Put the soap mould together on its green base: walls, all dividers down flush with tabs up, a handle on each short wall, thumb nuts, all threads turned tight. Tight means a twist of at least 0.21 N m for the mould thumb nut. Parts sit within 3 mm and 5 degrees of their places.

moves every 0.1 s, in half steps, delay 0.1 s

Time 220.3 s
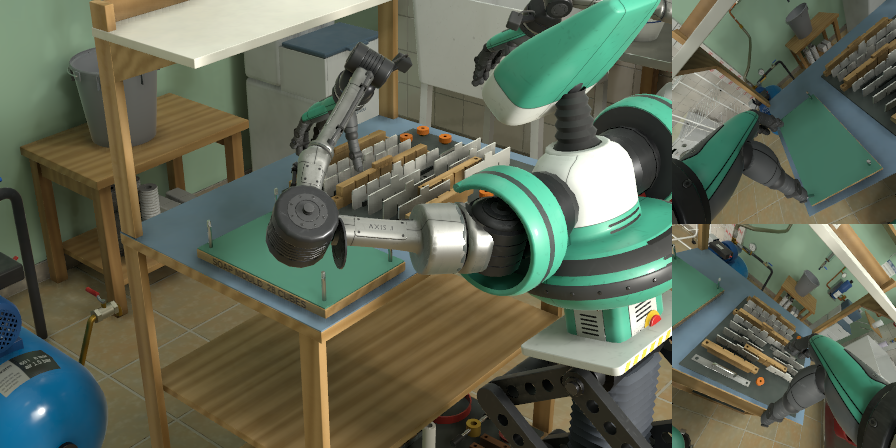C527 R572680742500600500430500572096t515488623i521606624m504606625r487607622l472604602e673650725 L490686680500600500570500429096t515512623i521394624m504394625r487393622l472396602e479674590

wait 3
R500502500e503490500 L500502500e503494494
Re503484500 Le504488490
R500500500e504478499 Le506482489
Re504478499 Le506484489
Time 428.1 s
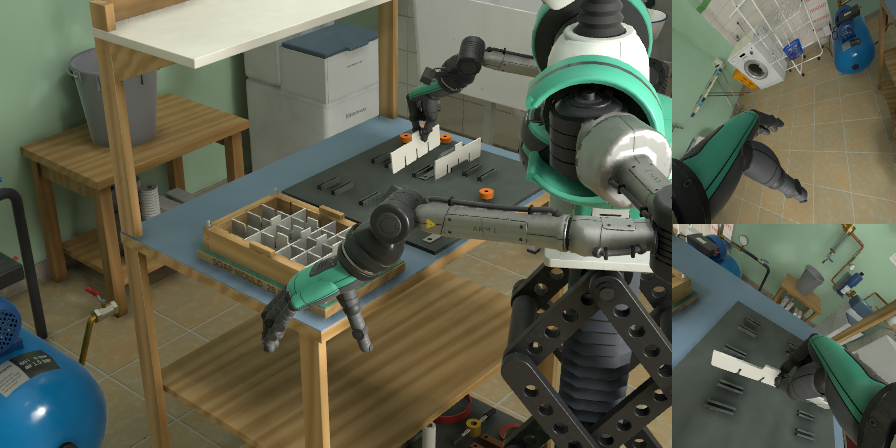C527 R534716765495600499434498575000t515539624i517552626m506545565r490541558l478541552e636677730 L485686535499600500598501478096t515512623i521394624m504394625r487393622l472396602e589633502

R419498422497502506500
R419498422497502506500
R419498422
R418500424499502504500
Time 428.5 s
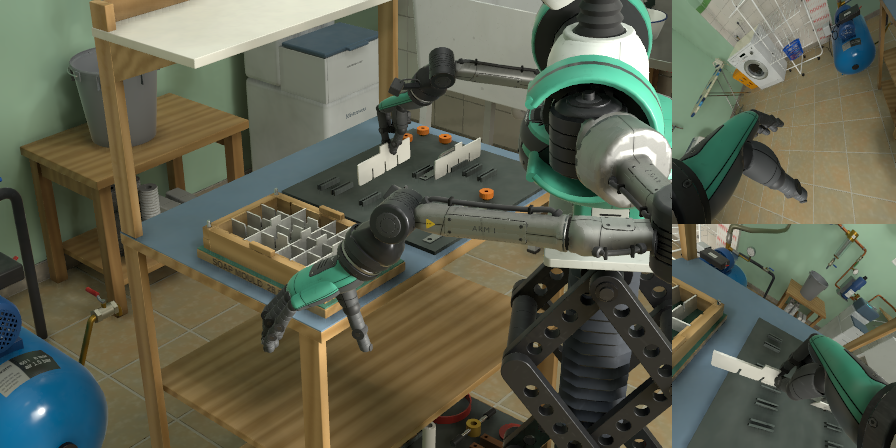C527 R517715749491600497435496576000t515539624i517552626m506545565r490541558l478541552e622680736 L485686535499600499598501478096t515512623i521394624m504394625r487393622l472396602e589633502

R418500424497502506500
R419500422497502506500
R419500422497502506500
R418500421
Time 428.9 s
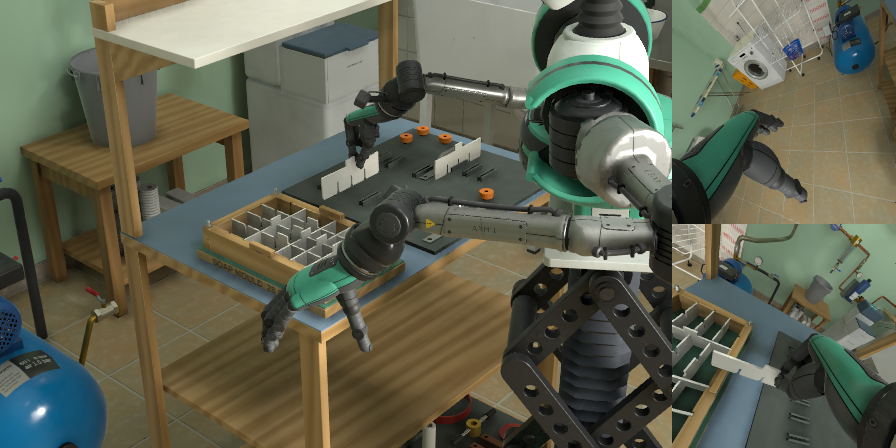C527 R501716735489599497436495577000t515539624i517552626m506545565r490541558l478541552e603687734 L485686535499600499598501478096t515512623i521394624m504394625r487393622l472396602e589633502

R419498422499500504500
R419498425499500507500
R428502434499502507500
R442506445
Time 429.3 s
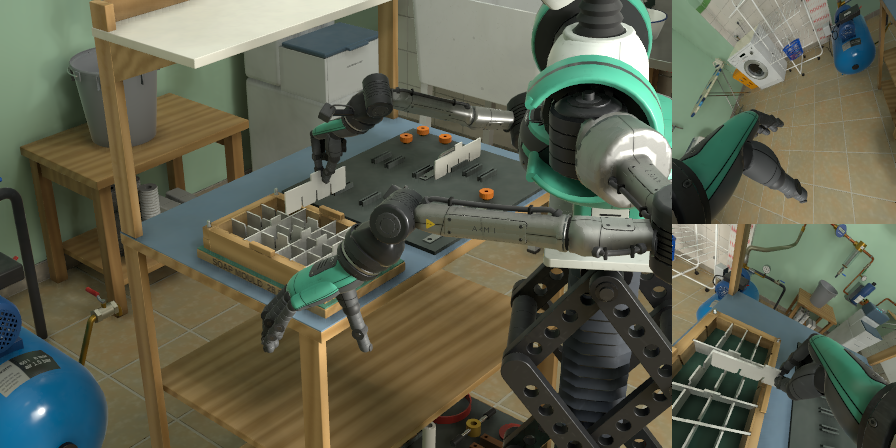C527 R482716717486599496437494577000t515539624i517552626m506545565r490541558l478541552e584693724 L485686535499600499598501478096t515512623i521394624m504394625r487393622l472396602e589633502

R460516460
R476528476t502509497r500501499
R489530489499500501500
hold
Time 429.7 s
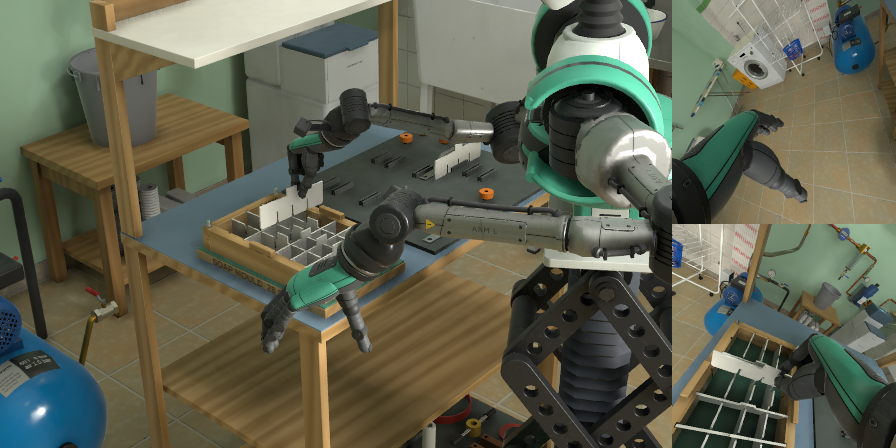C527 R473719708484599496438493578000t515539624i517552626m506545565r490542557l478541552e575694717 L485687535499600500598501478096t515512623i521394624m504394625r487393622l472396602e589633502

hold
hold
hold
hold
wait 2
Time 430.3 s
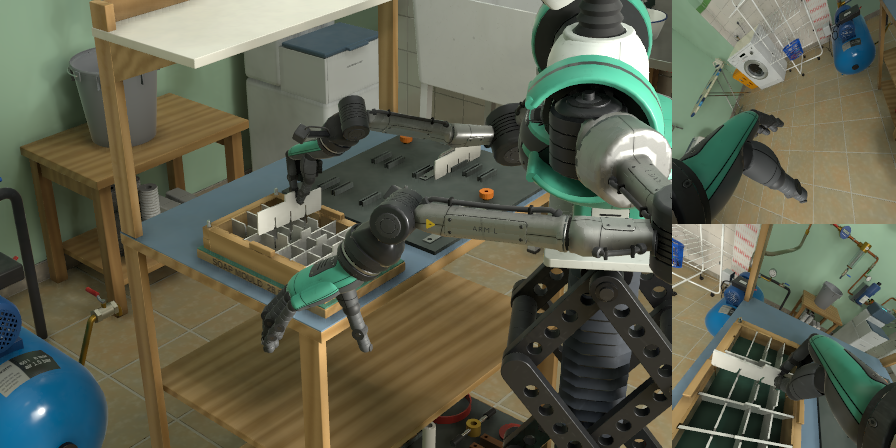C527 R472721708483599495438493578000t515539624i517552626m506545565r490542557l478541552e575695717 L485686535499600500598501478096t515512623i521394624m504394625r487393622l472396602e589633502

R499506501504500499500
R497510500508500497500
R497512500510500496500
R497512500508500494500
R499510499
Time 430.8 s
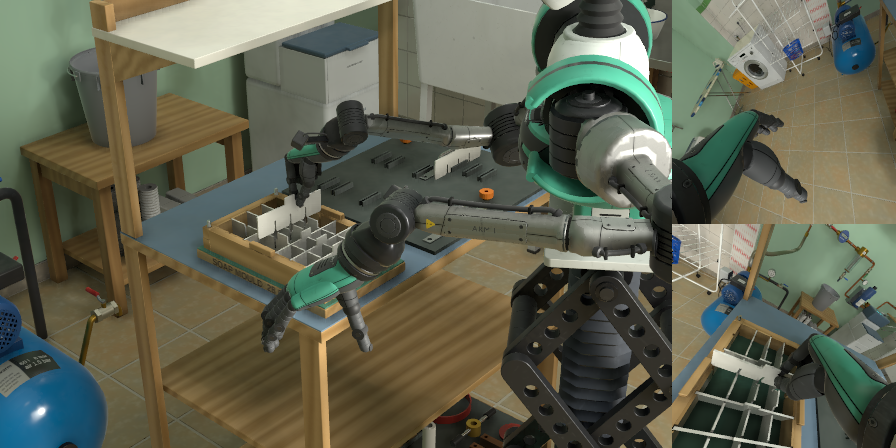C527 R472723708485599500438491578000t515539624i517552626m506545565r490542557l478541552e574695716 L485686535499600500598501478096t515512623i521394624m504394625r487393622l472396602e589633502

R499508499
R501508501
R501508501
R500508500
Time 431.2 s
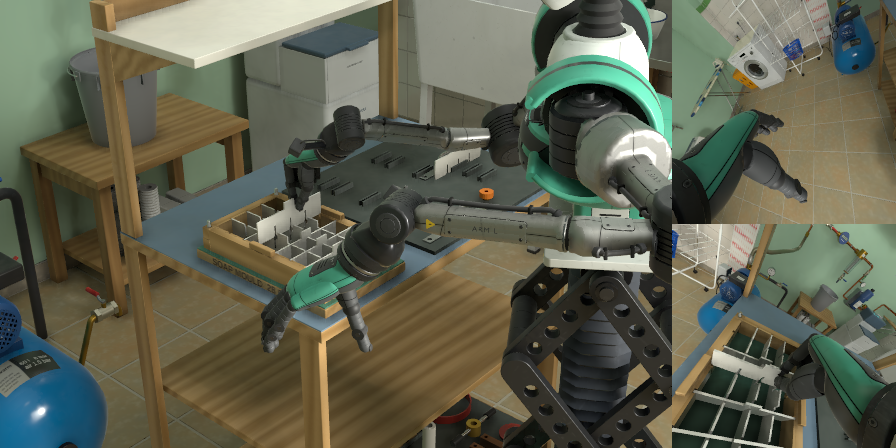C527 R472725708487599502437490577000t515539624i517552626m506545565r490542557l478541552e574695715 L485686535499600500598501478096t515512623i521394624m504394625r487393622l472396602e589633502

R500510500
R500510500
R500508500
R500508500
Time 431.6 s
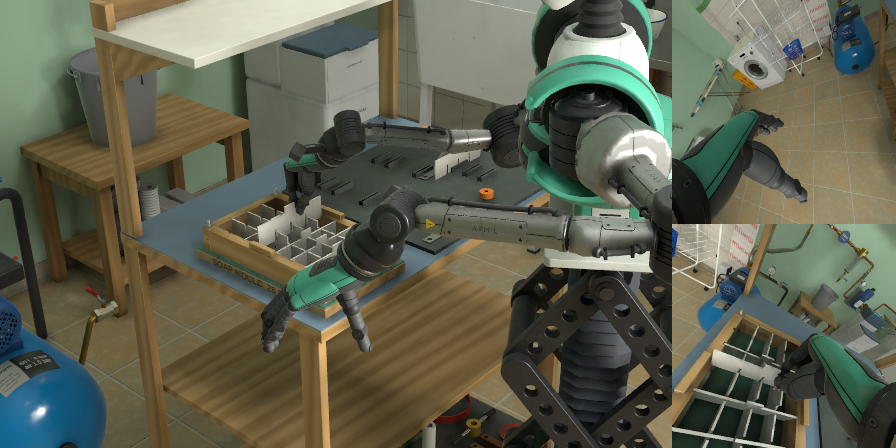C527 R472727708487599502437490577000t515539624i517552626m506545565r490542557l478541552e574695715 L485686535499600500598501478096t515512623i521394624m504394625r487393622l472396602e589633502

R500508500
R500506500
hold
hold
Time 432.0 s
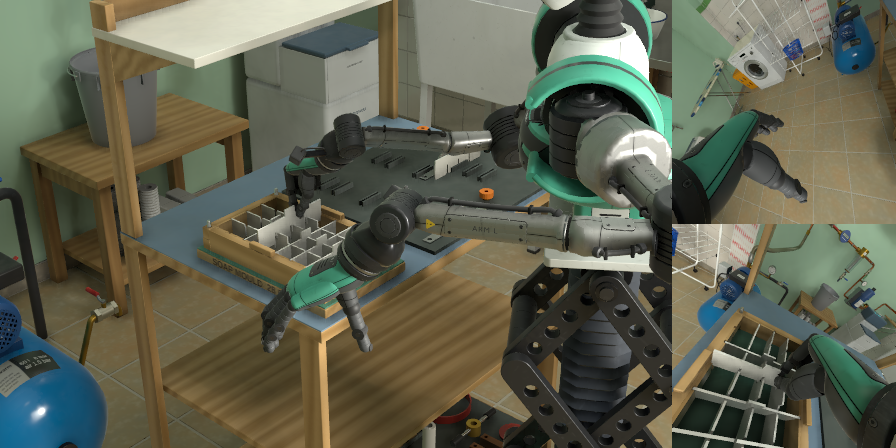C527 R472728708487599502437490577000t515539624i517552626m506545565r490542557l478541552e574696715 L485686535499600500598501478096t515512623i521394624m504394625r487393622l472396602e589633502

hold
R500500500501502499500
R499504499504504496500
R499510499
R499518499501502499500t503509498
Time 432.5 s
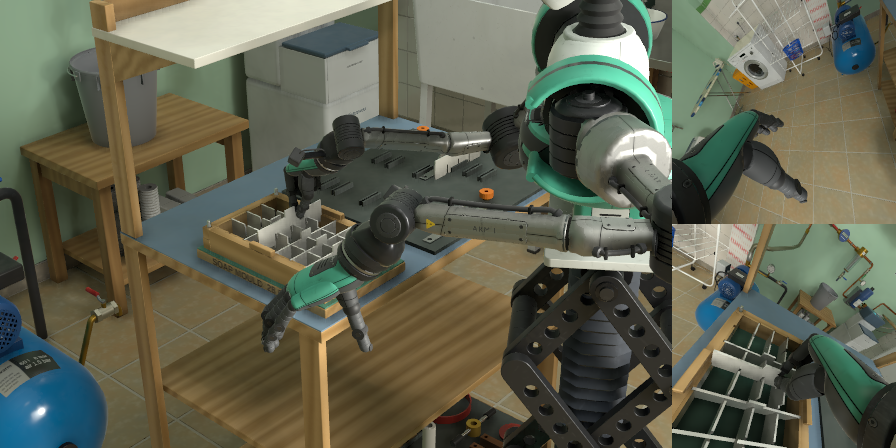C527 R472729708488599503438490578000t515539624i517552626m506545565r490542557l478541552e574696714 L485686535499600500598501478096t515512623i521394624m504394625r487393622l472396602e589633502

R501526499e500500500
R501528499
R501526501
R500524500
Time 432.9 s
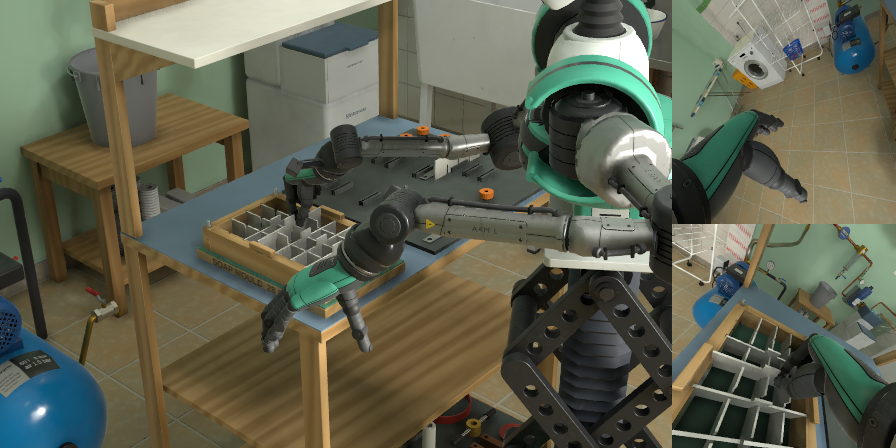C527 R472734708489599504439490578000t516539625i517552626m506545565r490542557l478541552e573696714 L485686535499600500598501478096t515512623i521394624m504394625r487393622l472396602e589633502

R499512499
R500504500t502506498i501493498
Rt501502499i500498499
Rt500499500i500501500
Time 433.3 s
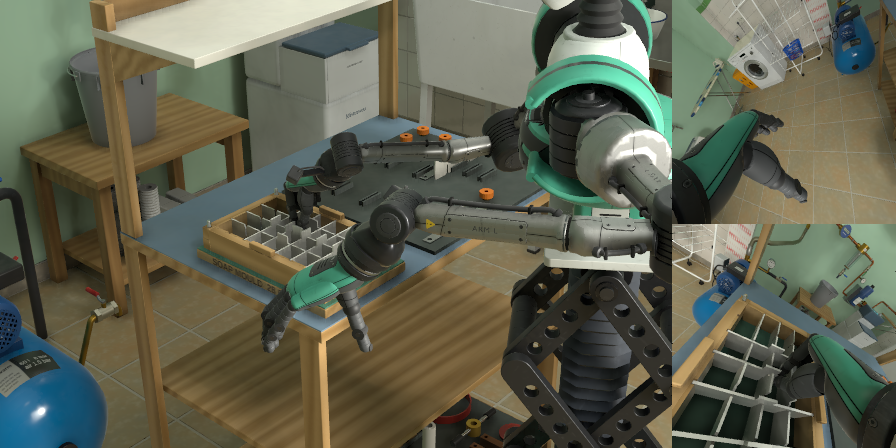C527 R472737708489599504439490578000t516539625i517553626m506545565r490542557l478541552e574696713 L485686535499600500598501478096t515512623i521394624m504394625r487393622l472396602e589633502

Rt500499500
R500502500500500497500t501499500i500503500
Rt500498500i499506501
R500500500500500500500t500495499i499510500m500500501r500499501l500500501
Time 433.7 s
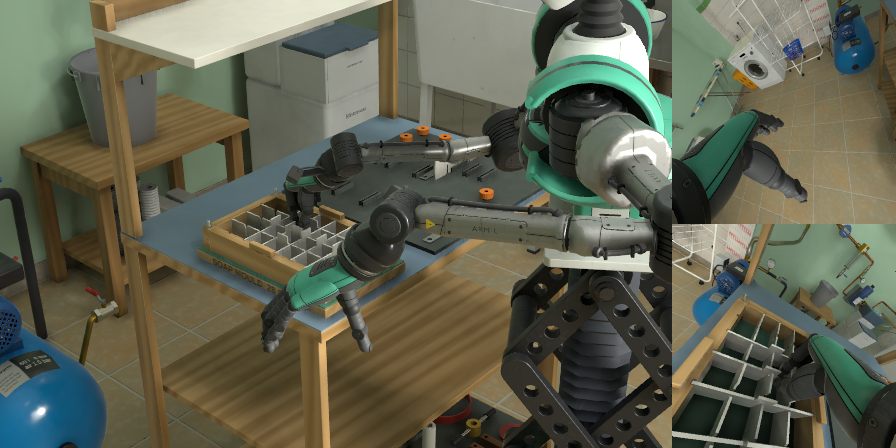C527 R472737708489599504439490578000t515537625i517552626m506545565r490542557l478541552e574696713 L485686535499600500598501478096t515512623i521394624m504394625r487393622l472396602e589633502

Rt500494500i498513499m500499505r500499502l500500503
R500498500t500497499i499508498m500500506r500499506l500499503
Rt500499500i499502500m500501504r500499505l500500503
Rt500501500m500500502r500500504l500500502
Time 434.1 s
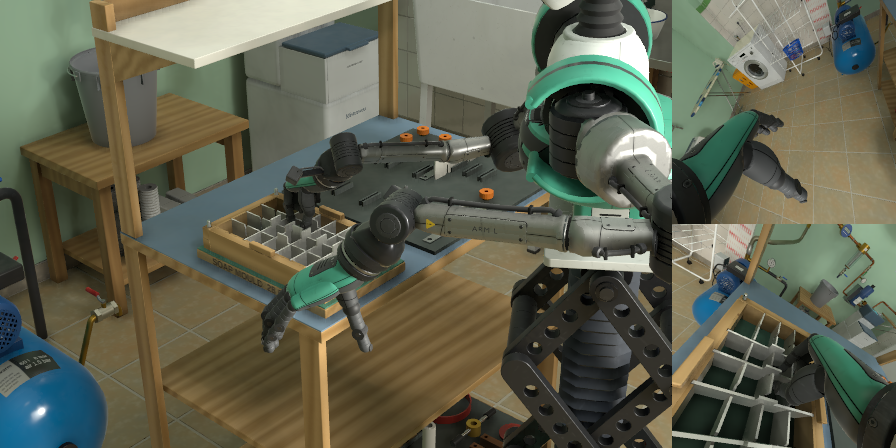C527 R472737708490599504439490578007t515531625i516563625m506544569r490541560l478541555e574696713 L485686535499600500598501478096t515512623i521394624m504394625r487393622l472396602e589633502

Rm500500502r500500502l500500502
Rr500500502
Rm500500502r500500502l500500501
hold
R500496500r500500501l501499501
R500478500m500499501l501498502
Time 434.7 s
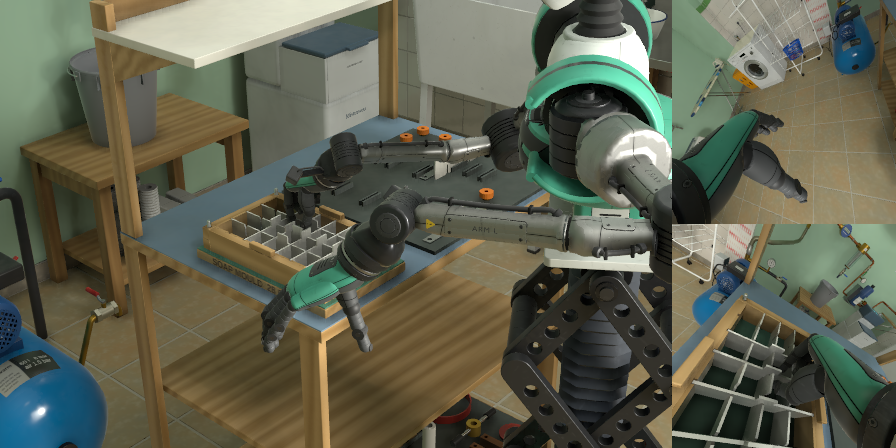C527 R472737708489599504439490578006t515532625i515562626m507544573r490541565l478541558e574696713 L485686535499600500598501478096t515512623i521394624m504394625r487393622l472396602e589633502

R503458503
R510446510
R520448520
R534462537500498497500
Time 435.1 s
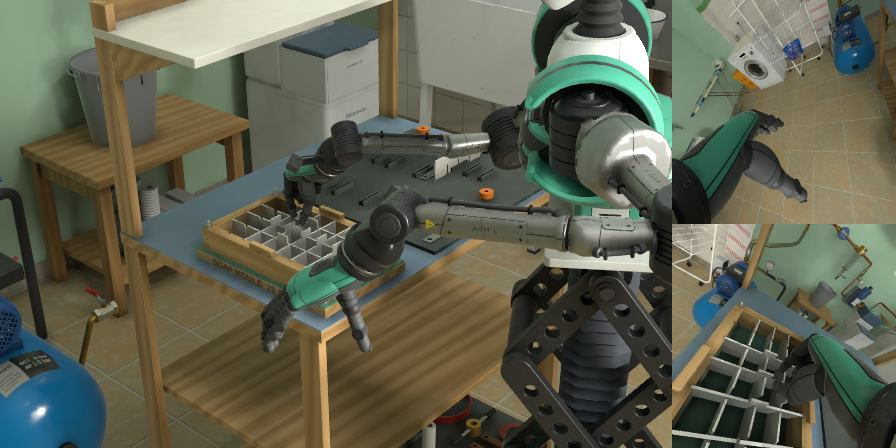C527 R472730708489599504439490578005t515532625i515562626m507543574r490540566l479539560e574695715 L485686535499600500598501478096t515512623i521394624m504394625r487393622l472396602e589633502

R545478551
R561486566500498497500e560486554
R569488575500498497500e572478561
R574490582499498496500
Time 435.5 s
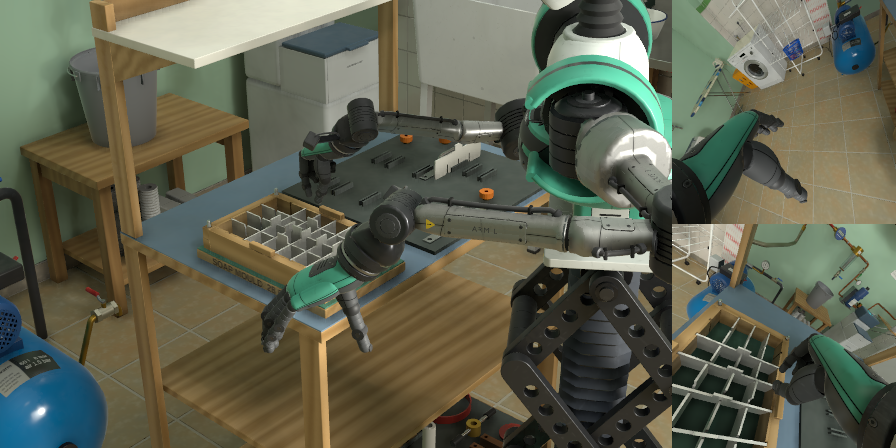C527 R482724718491599504438491578005t515532625i515562626m507543574r490540566l479539560e582694723 L485687535499600500598501478096t515512623i521394624m504394625r487393622l472396602e589633502

R574490582
R577492582499498496500
R575492580
R574494582500498497500
